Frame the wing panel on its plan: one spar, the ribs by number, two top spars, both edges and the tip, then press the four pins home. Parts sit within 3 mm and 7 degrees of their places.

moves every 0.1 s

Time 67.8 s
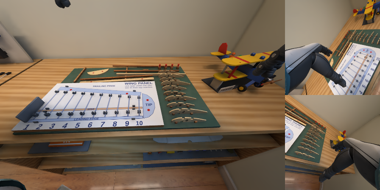C544 R555527278500600500533500594096t515488623i521606624m504606625e612499227 L455501302500600500467500406096t515512623i521394624m504394625e392501285 E519544

hold
Rm500498500
Ri498500500m500481499
Ri496500500m500456485
Ri495500500m501444462
Rm502457456
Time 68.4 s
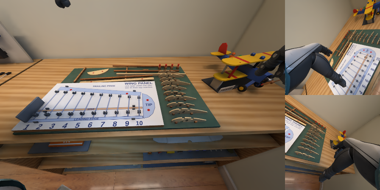C544 R555527278500600500533500594077t515488623i517605624m505554601e612499227 L455501302500600500467500406096t515512623i521394624m504394625e392501285 E519544

Ri498500500m502481467
Rm501495486
Rm501498493
Ri499499500m500500495
R503500501t500506501i499494501 L501503502500502500500
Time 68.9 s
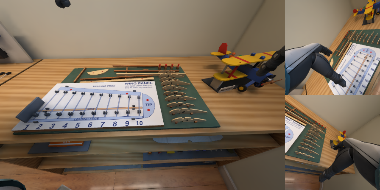C544 R555527278500600500533500594071t515488623i515604624m506543575e612499227 L455501302500600500467500406096t515512623i521394624m504394625e392501285 E519544

R507500503500501500500t500511501i500489501 L502506505500505500500
R511500506500502500500t500512501i500486501 L504511509500509500500
R515499507500502500500t500513500i500487500 L505515513500512500500
R519499508500502500500t500512500i500487500 L506518515500515500500
R521500509500503500500t500513500i500488500 L508520517500517500500
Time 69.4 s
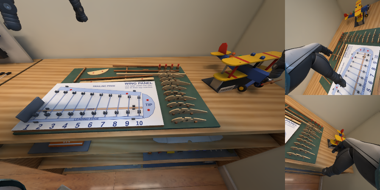C544 R563526282500600500536500593043t515506624i515584625m506544574e614502226 L458508308500600500448500415096t515512623i521394624m504394625e390507287 E519544

R522500510500504500500t500514500i500487500 L508521518500517500500
R522499511500503500500t500512500i500488500 L508522518500517500500
R522499510500503500500t500510500i500488500 L508522518500518500500
R523499510500503500500t500509500i500493500 L508522518500518500500
R521500509500503500500t500509500i500495500 L507520517500516500500
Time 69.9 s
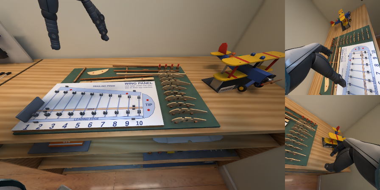C544 R575526287499600500541501591018t515523624i515568625m506544574e618506224 L462520318500600500423500436096t515512623i521394624m504394625e388516291 E519544

R518500508500503499500t500501500i500497500 L506517514500514500500
R514500507t501509498i502487497m500500498 L505513511500511499500
R510499505500501500500t500503500i500498500m500500501 L503510509500508499500e499503500
R506499503500501500500t500508498i500494498m500500499 L502506505500505500500
Rt501514496i501490496m500500497 L501502502
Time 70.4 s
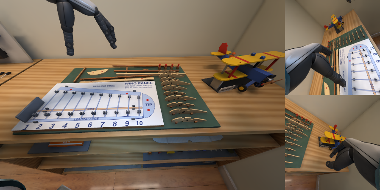C544 R580526290500600499544501590006t516531623i516560624m506544573e619508223 L464526323500600500414500449096t515512623i521394624m504394625e388519292 E519544

Rt499500500i499500500m500500501
Rt500495502i499507502m500500502
Rt499491503m500500502
R500498499501500500500m500500501 L500498499
R499492498e500499502 L499492498501500500500e503500504
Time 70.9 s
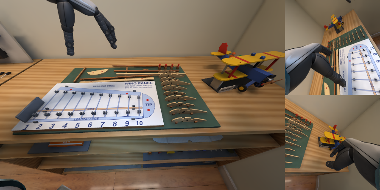C544 R580525290500600500544500590010t515529624i515564625m506544574e619508223 L464525323500600500414500449096t515512623i521394624m504394625e388520292 E519544

R499485498e499496505 L499485498e505496506
R499479499e498492507 L499479498e507490505
R500475499e496488506 L500475498e508485504
R500476499e496487504 L500476499500500500500e507484502
R500478500e496486503 L500477501e506484501
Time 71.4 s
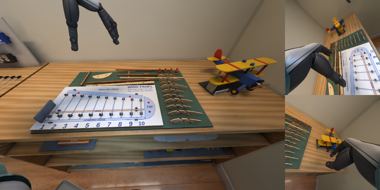C544 R582524295500600500544500590011t515528625i515564625m506544575e619514232 L465524327500600501414501449096t515512623i521394624m504394625e393525300 E519544

R499479500e496485501 L500478500e505482499
R500479500e496484500 L500479500e504482498
R500478500e496484500 L500478500e505482498
R500478500e496483500 L501478501e505482498
R500478501e495483500 L500478500e504482498
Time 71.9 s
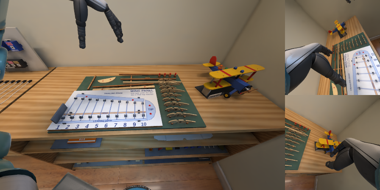C544 R584524301500600500544500590011t515528625i515564625m506544575e619518238 L468524334500600501414501449096t515512623i521394624m504394625e398528306 E519544

R500481501e496486500 L500481500e504484499
R500486501e497489500 L500485501e503488499
R500486501e497490501 L501486501e504488499
R500482500e496487501 L501483501e505485499
R501480500e495487502 L500480500e506484499
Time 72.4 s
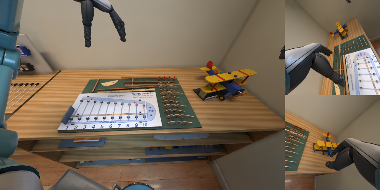C544 R586525305500600500544500590011t515528625i515564625m506544575e618521243 L469525338500600501414500449096t515512623i521394624m504394625e402530310 E519544

R501483501e495489503 L500483501e506486499
R500489502e496492502 L501489502499500500500e504490499
R500495502e497499505 L500495502e505496501
L500499501e504502502
R501501501
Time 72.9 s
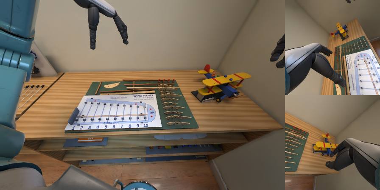C544 R587528309500600500544500590011t515528625i515564625m506544575e617525248 L470528342500600500414500449096t515512623i521394624m504394625e406533313 E519544

R501499500500500500500
hold
hold
B500500504
B500501514
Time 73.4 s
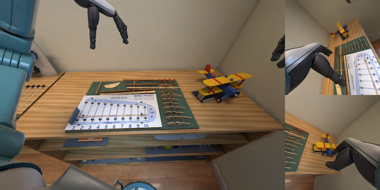C544 R587528309500600500544500590011t515528625i515564625m506544575e617525247 L470528342500600500414500449096t515512623i521394624m504394625e406533313 E519544

B501501528
B501502540
R499500501 B501502551
L500500500 B501502559
B502503566
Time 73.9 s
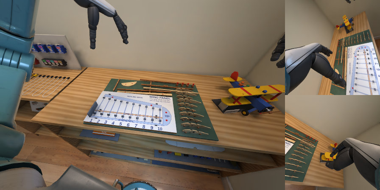C544 R587528309500600500544500590011t515528625i515564625m506544575e618525244 L470528342500600500414500449096t515512623i521394624m504394625e408533315 E519544

B502503571
B502503573
B502503573
B501503571
B501503566
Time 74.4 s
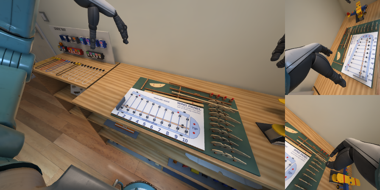C544 R587528309500600500544500590011t515528625i515564625m506544575e618525244 L470528342500600500414500449096t515512623i521394624m504394625e409533315 E519544

B501503558
B501502549
B501502539
B501501527
B501500514
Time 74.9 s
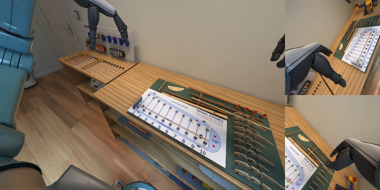C544 R587528309500600500544500590011t515528625i515564625m506544575e618525247 L471528342500600500414500449096t515512623i521394624m504394625e407533313 E519544

hold
hold
hold
hold
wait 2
E498499
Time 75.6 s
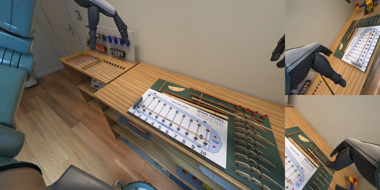C544 R587528309500600500544500590011t515528625i515564625m506544575e617525248 L471528342500600500414500449096t515512623i521394624m504394625e406533313 E519544

E481494
E452484
E419473
E395464
E388462
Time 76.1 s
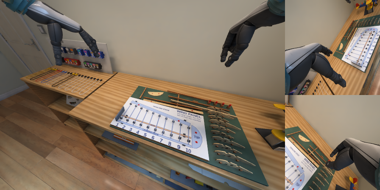C538 R560530330500600500517500599011t515528625i515564625m506544575e607527280 L439530328500600500432500426096t515512623i521394624m504394625e386535282 E503539

E400466
E430477
hold
hold
hold
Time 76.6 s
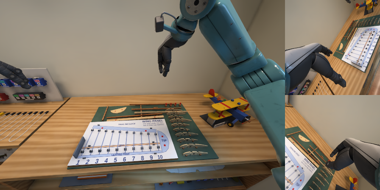C531 R520533345500600500480500598011t515528625i515564625m506544575e581530315 L407533299500600500463500407096t515512623i521394624m504394625e374538236 E482532

hold
hold
hold
R500500502
R500502510e501497499
R500504521e503494498
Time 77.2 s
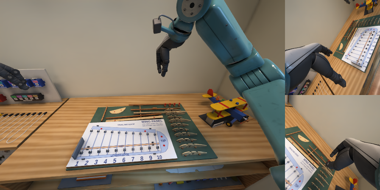C531 R519533348500600500479500598011t515528625i515564625m506544575e581530315 L407533299500600500464500407096t515512623i521394624m504394625e374538236 E481532

R500509530500501500500e505495498
R501515536500502500500e503499499
R501524542501502500500
R500532545501503500500
R500539545500503501500
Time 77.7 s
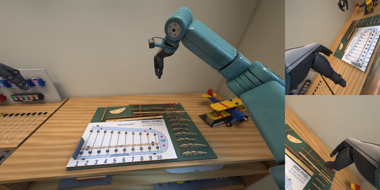C531 R519545369500600500483500599011t515528625i515564625m506544575e580531315 L407533299500600500464500407096t515512623i521394624m504394625e374538236 E481532

R500542543500503501500
R500545540501503500500
R500547538501504500500
R500550535501504500500
R500551533501503500500
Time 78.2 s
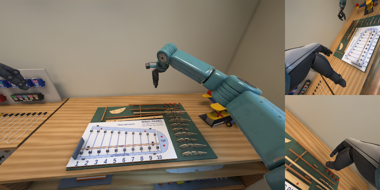C531 R519570389500600500490500599011t515528625i515565625m506544575e575542319 L407533299500600500464500407096t515512623i521394624m504394625e374538236 E481532

R499552530501503500500
R499554527500503500500
R499556524500503500500
R500555521501503501500
R500549515
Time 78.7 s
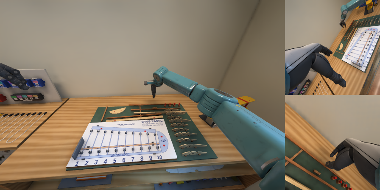C531 R520598402500600500495500600011t515528625i515565625m506544575e566554320 L407533299500600500464500407096t515512623i521394624m504394625e374538236 E481532

R499541509501501500500
R499532505
R499525502
R500517501e498504500
R500510500
